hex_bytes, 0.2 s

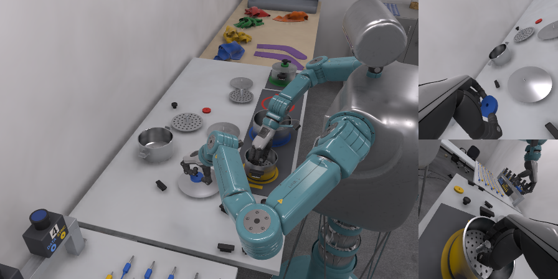R 194 896 1056, -1 100 -6, -73 -5 -69, 24, tips 15 26 124, 21 67 125, 5 64 125. L -41 787 841, 0 100 0, 80 0 -59, 22, tips 16 -21 106, 17 -72 107, 6 -44 67. Base. Camera 1796, 0 60 80, 100 0 0

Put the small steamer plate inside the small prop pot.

800800800800800800B9B7FF80E8077FA7EF8097F380A809800800800800800800CEE800800800800800800800800800800800800
